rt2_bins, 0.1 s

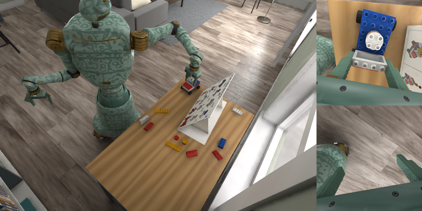R 194 -472 681, 1 0 -100, 5 -100 0, 110. L 153 602 829, 0 0 -100, 80 60 0, 63. Base. Camera 1102 230 1741, -62 10 -78, 9 99 6

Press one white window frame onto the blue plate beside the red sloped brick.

0 128 128 128 128 128 128 0 127 128 127 128 128 128 132 128 128 128
